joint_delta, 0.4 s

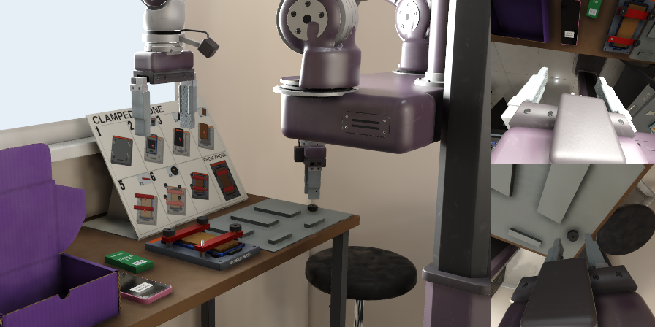R joints 21 58 31 81 1 10 -66, 412 -325 50, 0 0 -100, 69 -72 0, 44. L joints 18 -5 39 118 0 28 -18, 310 269 303, 0 0 -100, 0 -100 0, 94. Torso joints 862. Base. Camera -544 1087 497, 62 -75 -22, -77 -64 0

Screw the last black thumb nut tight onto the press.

R502538502472502488496500 B500500500
